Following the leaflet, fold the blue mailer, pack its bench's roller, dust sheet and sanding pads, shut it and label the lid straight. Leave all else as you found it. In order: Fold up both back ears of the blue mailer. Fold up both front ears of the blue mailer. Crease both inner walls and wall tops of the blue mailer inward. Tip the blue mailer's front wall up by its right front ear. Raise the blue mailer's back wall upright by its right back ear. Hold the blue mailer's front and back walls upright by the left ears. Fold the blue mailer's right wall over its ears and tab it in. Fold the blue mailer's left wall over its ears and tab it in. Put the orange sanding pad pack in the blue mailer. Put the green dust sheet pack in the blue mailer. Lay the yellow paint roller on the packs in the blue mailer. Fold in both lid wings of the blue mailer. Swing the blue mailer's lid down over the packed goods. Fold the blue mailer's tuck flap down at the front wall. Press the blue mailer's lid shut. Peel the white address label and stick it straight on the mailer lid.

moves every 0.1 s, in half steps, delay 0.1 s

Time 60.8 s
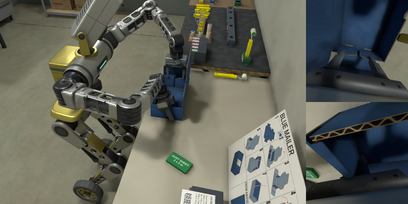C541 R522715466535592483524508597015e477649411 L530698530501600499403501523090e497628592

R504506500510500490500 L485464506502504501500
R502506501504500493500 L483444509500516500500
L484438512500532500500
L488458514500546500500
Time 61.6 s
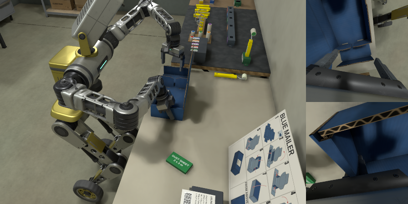C541 R522714466539592491524500597010e474650406 L524684535500600500426500568110e491626598

L507498513501558498500
L516500509498558495500
L527500506498558492500
L532500504497558489500e497506505
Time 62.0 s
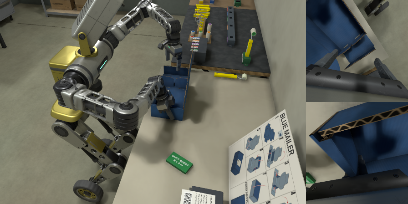C541 R522714466539592491524500597010e474650406 L527683537503600498463503593110e490629601

L533500502497558489500e496506507
L533502502495558488500e498512508
L533512502495554488500e499518511
L524540502493540492500e498524512
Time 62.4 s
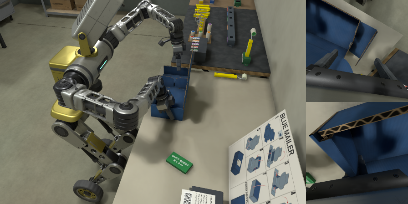C541 R522714466539592491524500597010e474650406 L534683538510599492507507600110e490631602

L513568501490524497500
L506580501488512500500
L503578499487504502500
L500570500487500502500
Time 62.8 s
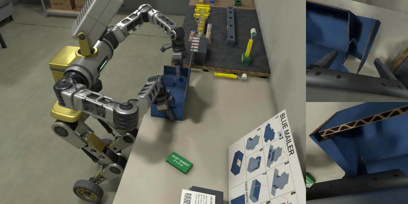C541 R522714466539592491524500597010e474650406 L537698538510598483524514596110e489637605

L498562499487498502500
L498550495487500502500
L497536489487500502500
L496518486489500503500
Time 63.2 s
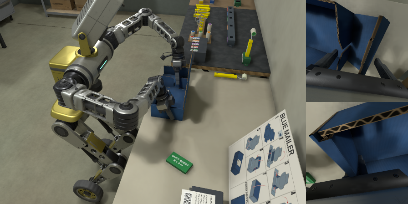C541 R522714466539592491524500597010e474650406 L536710537508596474523524594110e489644608

L497502485491500504500
L499482486487500502500
L496466486484500505500e487492511
L496458486481500505500
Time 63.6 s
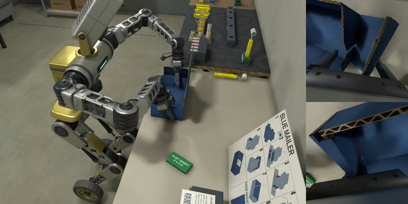C541 R522714466539592491524500597010e474650406 L536709534506593465522533592110e488645608

L498454483479500504500
L496458479478500506500
L493462475478500506500
L493468468478500506500
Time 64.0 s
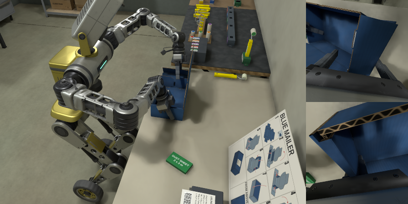C541 R522714466539592491524500597010e474650406 L535699530502587450520548585110e485645610

L493474464479500504500
L494486474480498503500
L497498485481498501500
L499502493487498502500
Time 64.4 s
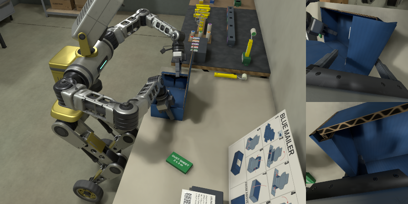C541 R522714466539592491524500597010e474650406 L533695524501578438518561577110e485646611

L499502497495500502500
hold
hold
L499500497500500500460
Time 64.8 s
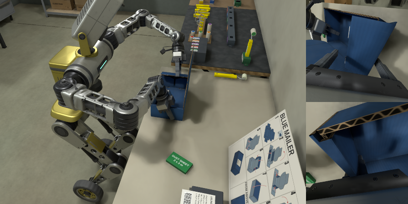C541 R522714466539592491524500597010e474650406 L533695523500576435518564575110e484647612

L499500497500498500460
L499500497500498500460
L501500498500500500487
L499502497501500498500
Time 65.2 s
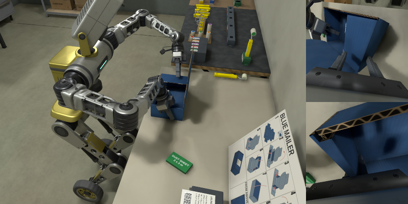C541 R522714466539592491524499597010e474650405 L533695523501576435518564575058e484647612

L498504495504498497500
L498508495515498494500
L498514492524498490500
L499518493528496486500
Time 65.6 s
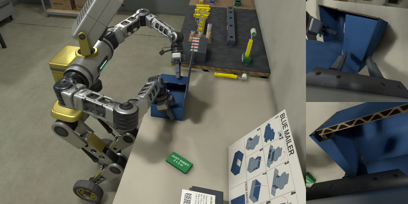C541 R522714466539592491524500597010e474650406 L533696523505581442519557580059e485646611

L499524493532494484500e523472476
L499530493532494484500e525470473
L500534496530496483500
L503536499528498483500
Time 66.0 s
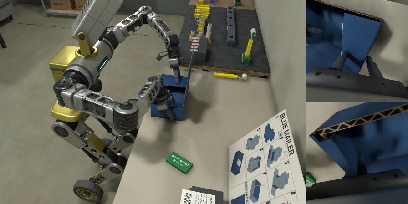C541 R522714466539592490524500597010e474650406 L533700522518591463521533592058e489641606

L505534503525498484500
L506532510524498486500
L507530513524498486500
L510526519521498487500
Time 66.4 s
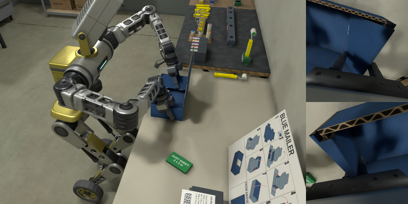C541 R522714466539592491524500597010e474650406 L534707523530594482523512597058e494638600

L512518520517500486500
L507510513
L503504504
hold
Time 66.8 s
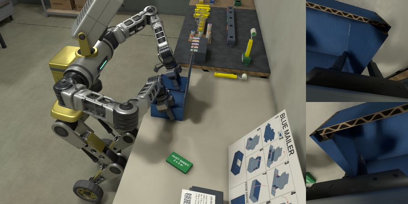C541 R522714466539592490524500597010e474650406 L535710526537593491523500597058e497638597

hold
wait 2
L508506502500500496460
L512512502499500493460
L510514503500500496460
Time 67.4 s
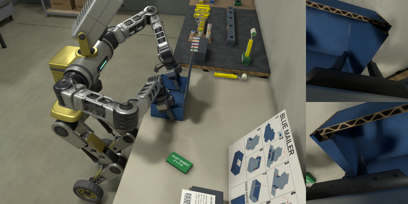C541 R522714466539592491524500597010e474650406 L536711526538592491523500597058e497638597

L505516503
L503516504505500498500
L503516506508498498463
L505518512511498497500
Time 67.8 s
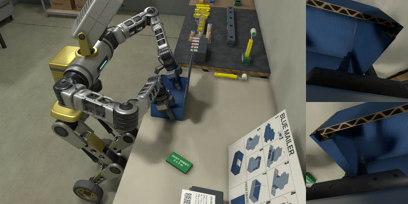C541 R522714466539592491524500597010e474650406 L537713526540591491524499597022e497639597

L505522512514498496500
L505526512514500496500e513496480
L503530511513500498500
L504534509511500497500
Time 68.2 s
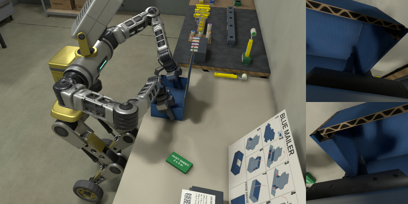C541 R522714466539592491524500597010e474650406 L537714527541591498523492597018e499637594

L503538506508500498500
L503540506
L504540505
L504538505500502496506
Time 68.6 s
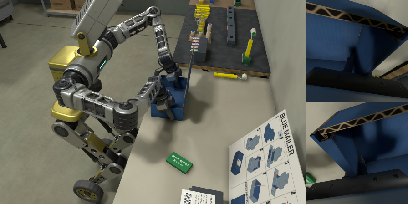C541 R522714466539592491524500597010e474650406 L537715528541591503522487597019e501637591

hold
hold
R502508501
hold
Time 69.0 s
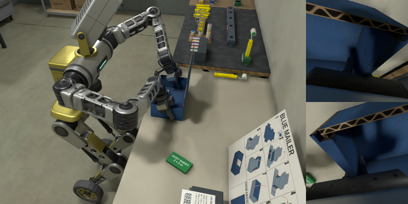C541 R522714466539592491524500597010e474650406 L537715528541591503522487597018e501637591

hold
hold
hold
hold
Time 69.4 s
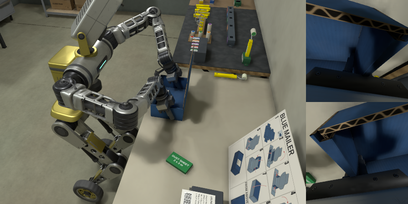C541 R522714466539592491524500597010e474650406 L537715528541591503522487597018e501637591

hold
hold
R502504501498498499540 L503532502502502497540
R501496503500498500540 L503524504501502498540
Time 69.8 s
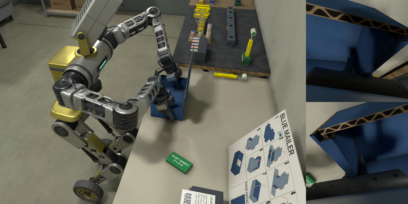C541 R522714466539592491524500597010e474650406 L537715528541591503522487597018e501637591

R494470503502500505540 L496504503496502503534
R487440502502500513540 L488474500492502509500
R477412503504500518540 L481432501492502514500
R473402499506502522530 L477404501492500518500
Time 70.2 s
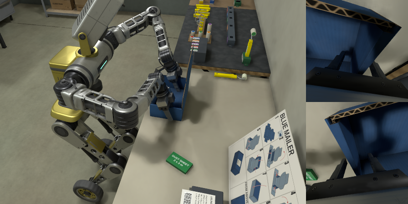C541 R521708466534594492524500597078e474647405 L536712529537593502523489597070e499636593

R471416474507512520500 L475400504491496520500
R470436444507524516500 L476408514490488522500e469470522
R469464416507534508500 L478434531492472518500e470482525
R472486399506542506500 L480464548495454513500
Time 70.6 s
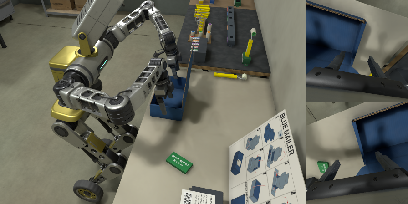C541 R514689461520598494533499595108e469638400 L531691531523597496519499598070e492630599

R473496393505544503500 L482484556496446511500
R473496393503544502500 L484490557497446510500
R475496394505544503500 L484490557497446510500
R477496393505544503500 L484490557497444510500
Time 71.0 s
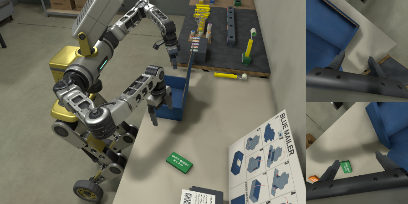C541 R508686437516599493561496579108e454640386 L527685542515599499482503598070e485631607

R477498393505546503500e428508460 L484488557497444510500
R478500392505546503500e433504469 L484488557497446510500
R481500391503544502500 L485488556497446510500e470518525
R483502392503544502500 L486490554499448511500e471516523
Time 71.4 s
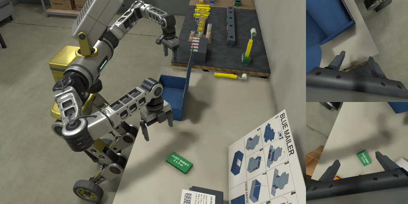C541 R503686414511599493585494553108e438642377 L523682555507600501442503582070e478636614

R486504394505544503500 L487492543498458508500e477514517
R488506395505544503500 L490494534499468506500
R490508398503544502500 L494496519500482504500
R493510402503542502500 L499500506499492502500
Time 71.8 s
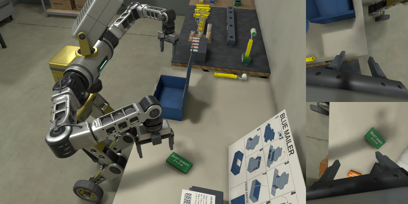C541 R500686390507600494598495521108e428644373 L520680565501600500419500558070e473639618

R496514404503540502500 L502500501500498500500
R498516405503540502500 L500500500
R501518409503540502500
R505520413503538502500
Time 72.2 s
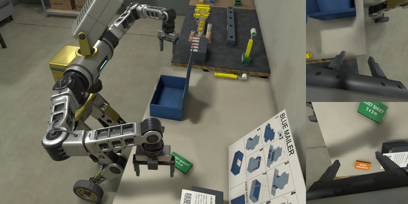C541 R498689368503600496599496489108e426646372 L520680566500600500417500555070e472640618

R506522416503536502500
R505520418503536502500
R504518427503532502500
R505514441502524501500
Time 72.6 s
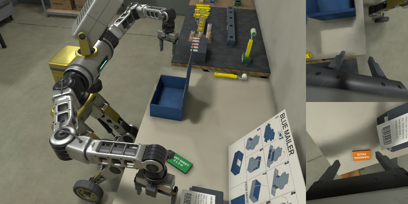C541 R499694349500600499592499460108e432647374 L520680566500600500417500555070e472640618

R505510466500514500500
R502504488
R502500497498502499500
hold
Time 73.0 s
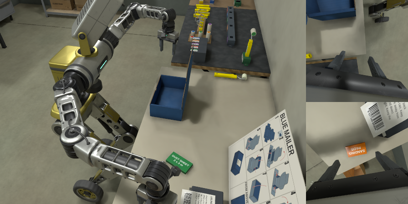C541 R500696340500600501586500449108e437648376 L520680566500600500417500555070e472640618

hold
hold
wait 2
R497498501
hold
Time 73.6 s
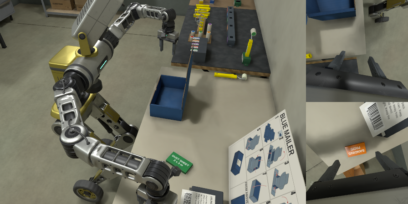C541 R500696340500600500586500449108e437648376 L520680566500600500417500555070e472640618

hold
hold
R501528503
R500558504
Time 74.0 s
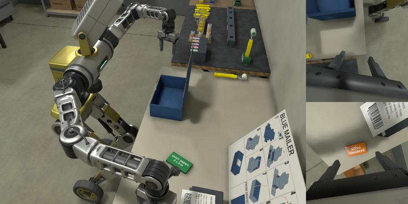C541 R500695340500600500586500449108e437647375 L520680566500600500417500555070e472640618

R500578504
R500580504
R499566502
R500544500
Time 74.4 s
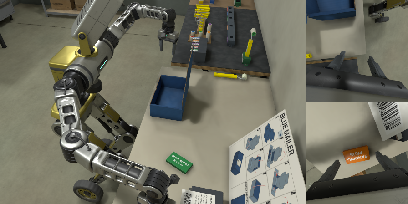C541 R500711341500600500586500449108e436653375 L520680566500600500417500555070e472640618

R500522500
hold
R500500500
hold
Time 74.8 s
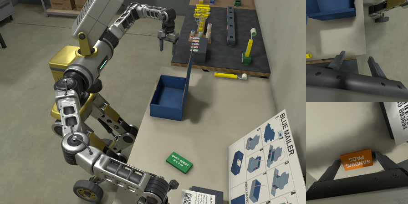C541 R499717341500600500586500449108e436655375 L520680566500600500417500555070e472640618

R500500500500500500470
hold
hold
hold
hold
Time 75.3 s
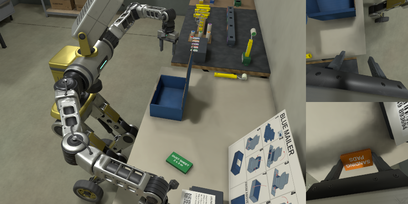C541 R499717341500600500586500449083e436655375 L520680566500600500417500555070e472640618

R500500500500500500494
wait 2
R500468500
R501436503
R500414512
R498410524e488462498
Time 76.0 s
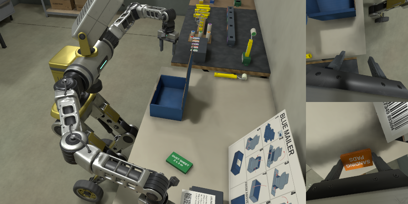C541 R500710342500600500586500449083e435653375 L520680566500600500417500555070e472640618

R496432555500498500500
R497460588502494501500
R495482603502494501500
R495492607502496501500
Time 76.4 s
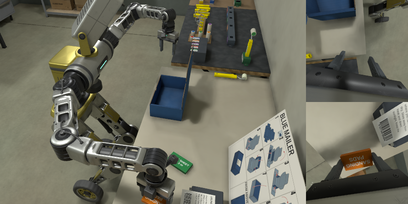C541 R499695353500600500587499451083e430647373 L520680566500600500417500555070e472640618

R497494608500496500500
R497494608500496500500
R497494608502496501500
R498496609502494501500e516492504
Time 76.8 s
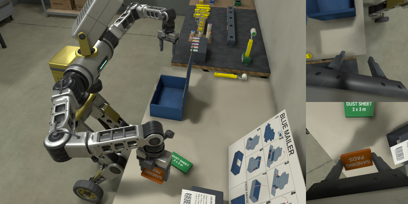C541 R498693377500600499589499454083e426648372 L520680566500600500417500555070e472640618

R500496610502494501500e524490507
R499494607502496501500e534490510
R502494607502496501500e539488513
R502496607503494499500
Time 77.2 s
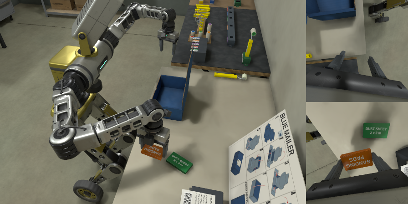C541 R498692401500600499590500457083e431646374 L520680566500600500417500555070e472639618

R504494608501494498500
R504494608500496500500
R505496606502496501500
R508496605502494501500
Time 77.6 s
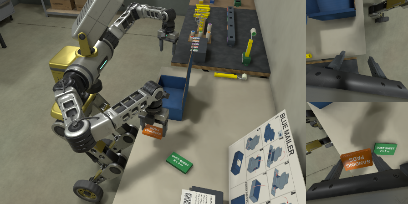C541 R498691425500600499592500460083e443643379 L520680566500600500417500555070e472640618

R509494606500494500500e569480548
R514494606500494500500e571478558
R516494606e568482563
R520496603503496499500
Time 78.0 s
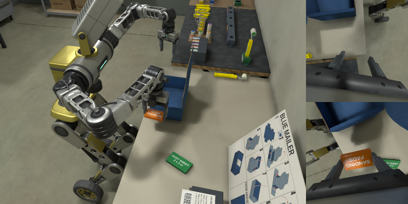C541 R500689448500600499593500464083e459639390 L520680566500600500417500555070e472640618

R526496604501494498500
R530496602500494500500
R536496600500494500500
R538496599501494498500
